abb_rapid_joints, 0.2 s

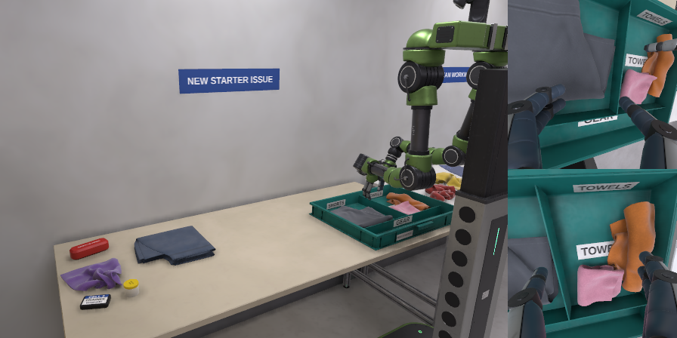R joints 2 5 88 32 -92 88, 509 -201 145, 4 -14 -99, 0 -99 14, 126, tips 0 -75 146, 12 74 146, -12 74 147. L joints -11 -13 104 59 -74 88, 409 22 172, 18 -34 -92, -3 -94 34, 78, tips 0 48 146, 12 -47 147, -12 -47 147. Torso joints 841. Base. Camera -823 1461 815, 83 -48 -28, -50 -86 0
T_ROB_R: MoveAbsJ [2.4,5.4,88.3,32.0,-92.3,88.4], vmax, fine, tool0;
T_ROB_R: g_MoveTo 126.1;
T_ROB_R: Set_thumb [0.0,-75.2,145.5];
T_ROB_R: Set_index [11.5,74.2,146.5];
T_ROB_R: Set_middle [-11.5,74.3,146.6];
T_ROB_L: MoveAbsJ [-10.8,-13.0,103.7,59.4,-74.3,88.1], vmax, fine, tool0;
T_ROB_L: g_MoveTo 77.7;
T_ROB_L: Set_thumb [0.0,48.0,145.7];
T_ROB_L: Set_index [11.5,-46.9,146.6];
T_ROB_L: Set_middle [-11.5,-46.6,146.6];
Set_torso [840.6];
Set_base [0.0,0.0,0.0];

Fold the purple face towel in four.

T_ROB_R: MoveAbsJ [2.3,5.4,88.4,31.9,-92.3,88.4], vmax, fine, tool0;
T_ROB_R: Set_thumb [0.0,-75.2,145.6];
T_ROB_R: Set_index [11.5,74.4,146.6];
T_ROB_R: Set_middle [-11.5,74.2,146.7];
T_ROB_L: MoveAbsJ [-10.7,-13.1,103.8,59.4,-74.4,88.0], vmax, fine, tool0;
T_ROB_L: g_MoveTo 78.1;
T_ROB_L: Set_thumb [0.0,47.9,145.7];
T_ROB_L: Set_index [11.5,-47.5,146.5];
T_ROB_L: Set_middle [-11.5,-47.0,146.6];
Set_base [0.2,40.1,0.0];
